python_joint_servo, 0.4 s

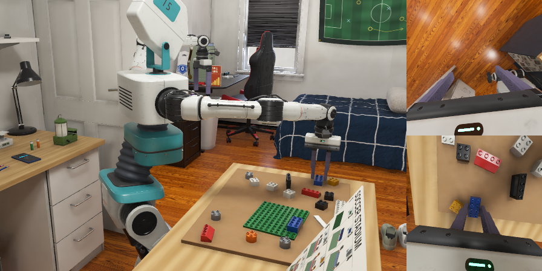R joints 92 43 -103 56 -82 82 -30, 584 -398 40, 0 0 -100, -66 75 0, 36. L joints -34 132 38 79 124 -92 15, 477 402 267, 0 0 -100, 0 -100 0, 128. Torso joints 310. Base. Camera -487 -1431 610, 45 85 -28, 88 -47 1
right.servo_j([1.610, 0.754, -1.793, 0.973, -1.438, 1.428, -0.516])
right.gripper.move(0.036)
left.servo_j([-0.597, 2.299, 0.660, 1.386, 2.157, -1.607, 0.268])
left.gripper.move(0.128)
torso.move(0.310)
base.move(0.000, 0.000, 0.000)

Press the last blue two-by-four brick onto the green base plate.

right.servo_j([1.595, 0.753, -1.793, 0.972, -1.441, 1.412, -0.517])
